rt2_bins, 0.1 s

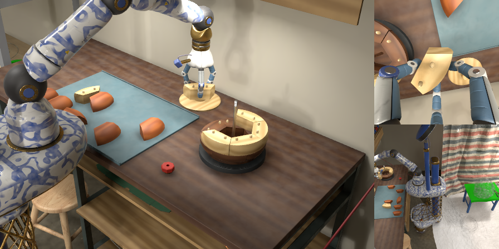R 616 -157 154, -1 1 -100, 70 72 0, 54, tips 0 -42 147, 27 16 145, -27 16 146. Base. Camera -466 -1073 918, 63 56 -54, 67 -74 1

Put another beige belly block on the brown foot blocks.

0 127 110 128 127 129 140 185 128 128 128 128 128 128 128 128 128 128 128 128
